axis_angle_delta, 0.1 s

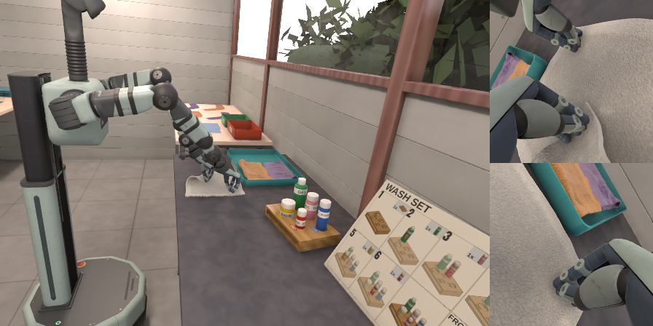R 634 -119 14, 1 1 -100, 96 28 1, 0, tips 12 37 103, 19 39 105, 3 39 105, -11 38 102. L 540 -22 18, -1 0 -100, -95 31 1, 0, tips 12 -39 105, 19 -40 105, 4 -38 105, -11 -38 102. Base. Camera 367 -1287 578, 25 91 -34, 97 -24 8

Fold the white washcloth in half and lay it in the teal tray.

right position: -0.1 -0.1 -0.2; rotation: -0.08 0.95 -0.30 0.2; thumb: 0.3 1.1 -0.5; index: -0.2 -0.7 -0.3; middle: 0.1 -0.4 -0.2
left position: -0.1 0.1 -0.2; rotation: 0.56 0.82 0.12 0.1; thumb: 0.2 -1.6 -0.6; index: -0.2 1.1 -0.5; middle: -0.1 0.4 -0.2; ring: 0.0 0.0 0.0
base: 0.0 0.0 0.0
